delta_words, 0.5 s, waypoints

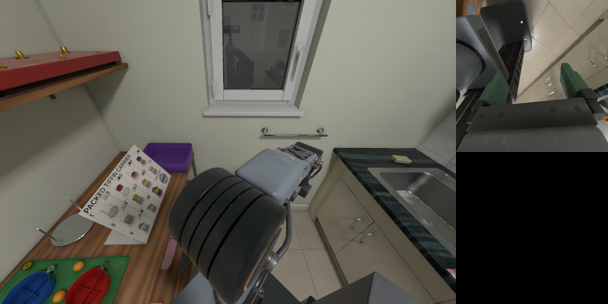R 213 461 322, 0 100 0, 69 0 72, 94. Base. Head -46 38. Camera 767, 0 62 78, 100 0 0

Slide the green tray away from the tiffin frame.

R right 0 B518503677
